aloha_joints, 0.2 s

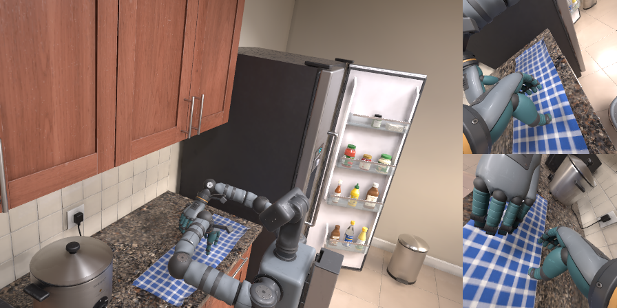R joints 96 43 -85 63 121 -80 -58, 521 -184 984, -1 0 -100, 19 98 0, 62, tips 15 8 125, 21 86 125, 4 85 125, -13 86 122, -28 88 109. L joints 98 13 -85 93 98 -60 0, 391 -128 985, 0 0 -100, -16 99 0, 62, tips 15 -8 124, 21 -86 125, 4 -86 125, -13 -86 121, -27 -88 109. Torso joints 672. Camera -118 1004 1886, 37 -86 -35, -89 -43 14
[1.706, 0.224, -1.477, 1.623, 1.705, -1.042, -0.003, 0.65, 0.015, -0.008, 0.124, 0.021, -0.086, 0.125, 0.004, -0.086, 0.125, -0.013, -0.086, 0.121, -0.027, -0.088, 0.109, 1.678, 0.757, -1.484, 1.107, 2.117, -1.404, -1.019, 0.65, 0.015, 0.008, 0.125, 0.021, 0.086, 0.125, 0.004, 0.085, 0.125, -0.013, 0.086, 0.122, -0.028, 0.088, 0.109, 0.672]

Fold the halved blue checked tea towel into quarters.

[1.662, 0.107, -1.450, 1.476, 1.764, -1.076, -0.198, 0.65, 0.015, -0.008, 0.124, 0.021, -0.086, 0.125, 0.004, -0.086, 0.125, -0.013, -0.086, 0.121, -0.027, -0.089, 0.109, 1.660, 0.631, -1.466, 0.974, 2.126, -1.475, -1.150, 0.66, 0.015, 0.008, 0.125, 0.021, 0.086, 0.125, 0.004, 0.085, 0.125, -0.013, 0.085, 0.123, -0.028, 0.088, 0.109, 0.672]
